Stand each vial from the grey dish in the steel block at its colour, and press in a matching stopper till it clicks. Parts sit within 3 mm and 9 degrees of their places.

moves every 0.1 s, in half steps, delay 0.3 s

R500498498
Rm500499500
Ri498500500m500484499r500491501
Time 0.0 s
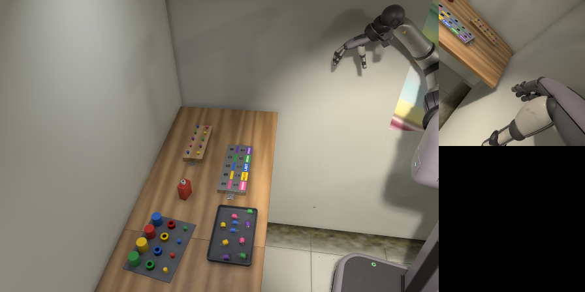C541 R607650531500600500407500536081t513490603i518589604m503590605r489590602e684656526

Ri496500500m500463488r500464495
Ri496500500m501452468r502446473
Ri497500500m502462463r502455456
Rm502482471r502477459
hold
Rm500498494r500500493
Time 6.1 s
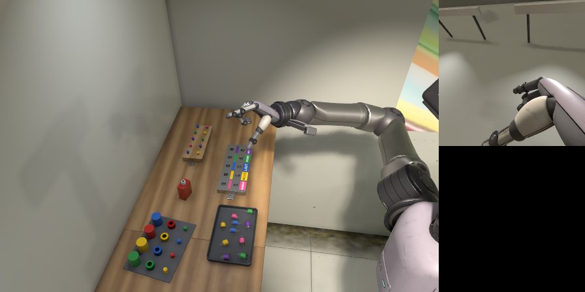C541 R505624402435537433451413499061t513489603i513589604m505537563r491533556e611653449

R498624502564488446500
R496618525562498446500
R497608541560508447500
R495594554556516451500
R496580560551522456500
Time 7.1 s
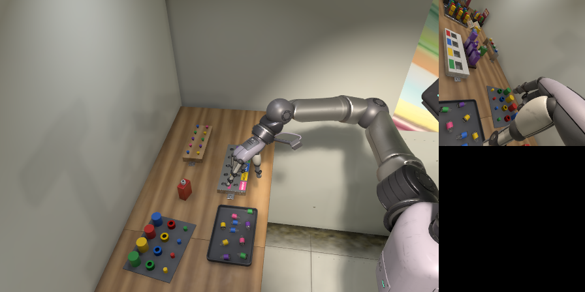C541 R506666411491598484412484455061t513489603i513589604m505537563r491533556e599646450

R501512526515514491500
R499506514509508494500
hold
hold
hold
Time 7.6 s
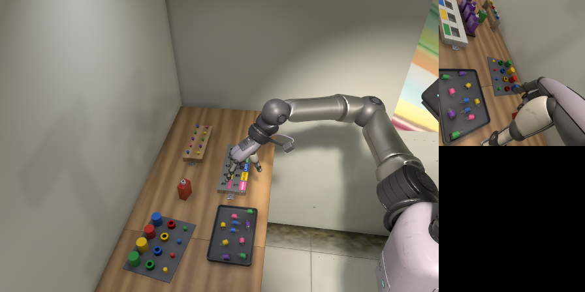C541 R506671420500600499406499465061t513489603i513589604m505537563r491533556e597644450

hold
hold
R501498496
R501496496
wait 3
R497504484494506499500t500504501i500496501
R492514469485514497500t500512501i500489501
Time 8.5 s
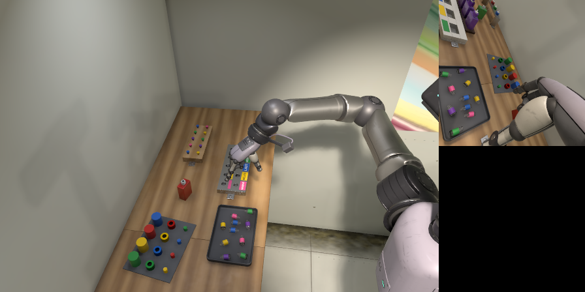C541 R506671420500600500406500466061t513489603i513589604m505537563r491533556e596644450

R489546449476522492500t500511501i500488501
R487578437470528491500t500513500i500487500
R486608433466530492500t500511500i500487500
R486620435462532494500t500512500i500487500
R490624443463532496500t500513500i500488500
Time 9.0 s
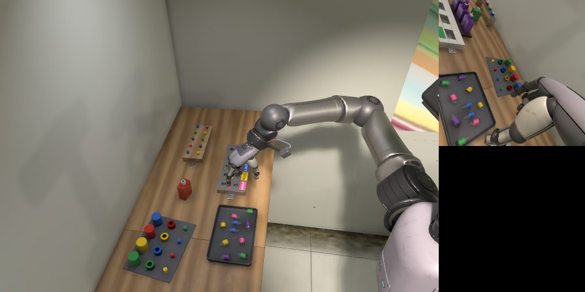C541 R505677413503599489403500476042t513501605i513576605m505537563r491533556e595644450

R493622450465530496500t500511500i500488500
R496608464469526497500t500509500i500493500
R497588474475522498500t500508500
R500556486484514501500t500503500i499497500
R501528492t500504500
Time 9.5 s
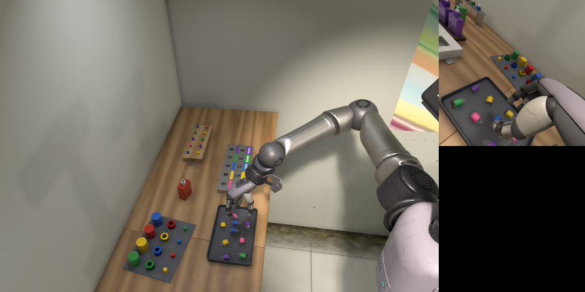C541 R502701401501594465400500497017t513518605i513558605m505537563r491533556e592647450

Rt500506498i500492498m500500499r500500499
Rt500502500i500499500m500500499r500501500
R500500498m500499500
Rm500500501
R503504493t500497500i500503500
